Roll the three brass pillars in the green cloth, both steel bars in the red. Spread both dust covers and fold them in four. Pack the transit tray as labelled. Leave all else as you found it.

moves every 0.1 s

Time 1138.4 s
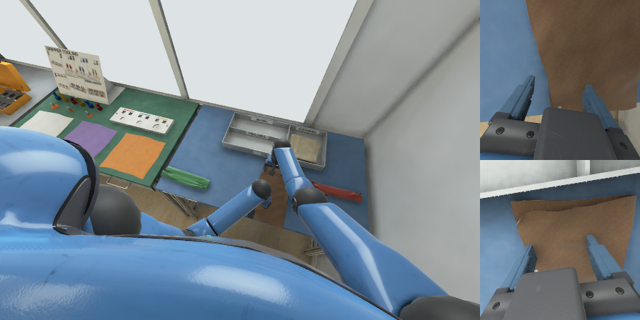C560 R547721362500600500597500476080e553630290 L524716319505599512578504438076e458653263

R503490497500495500500 L492496512497514503500
R504492495499492500500 L493496512498513502500
R507493493499489500500 L495497511498513502500
R509495491500487500505 L497498509498513502504
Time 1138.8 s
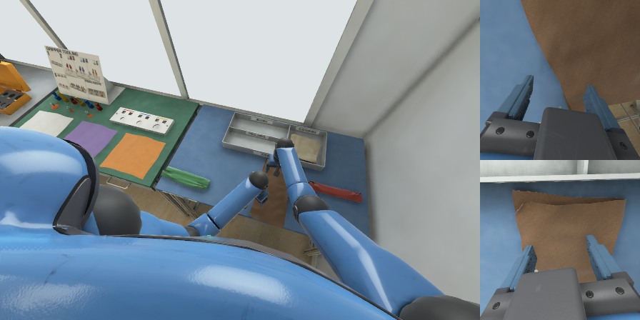C560 R550718360500600500599500490080e554634285 L521715324503600507563503423085e460653266

R511496489500484500500 L499499509498513502500
R511496489500483500500 L500499508499513502500
R511497489500483500500 L501499508499513501500
R512498488500483500500 L501499509498513501500
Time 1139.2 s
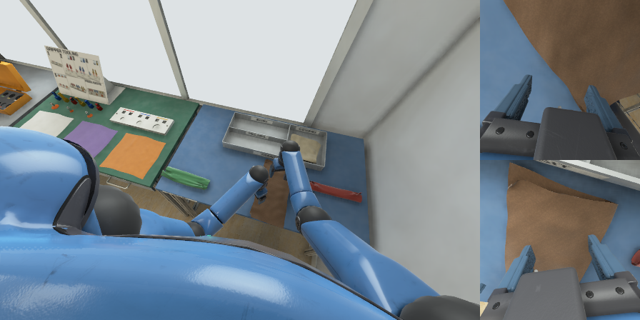C559 R555716355500600500599500516085e556639278 L521715328502600504546502411085e463653269

R512497488500483500500 L500499509498513501500
R512497488500483499500 L500499509499512501500
R512497488500483499500 L501500508499512501500
R511497488499483500500 L501499508499513501500
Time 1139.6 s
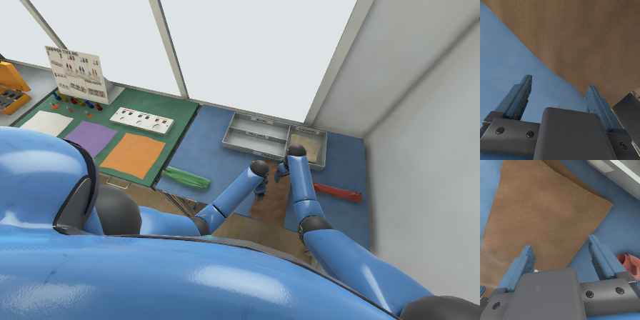C560 R560715350501600500591500541085e558643271 L522715332501600501528501404085e466652273

R508498489499483500500 L502499508499513501500
R506499488500482500500 L503500508499512501500
R503499488500482500500 L504500508499512501500
R501500487500483500500 L505500507500512500500
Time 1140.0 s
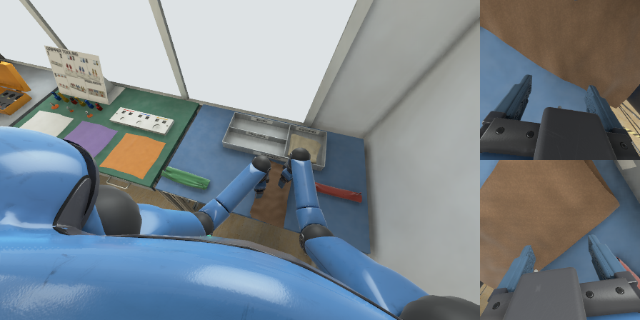C560 R562714345500600500577500564085e559645266 L523714336500600499509499400085e469651276

R499500488500483500500 L505500506501511500500
R499501487500483500500 L505500506500511500500
R499500487500483500500 L506500507500511500500
R499501487499483500500 L506500507500511500500
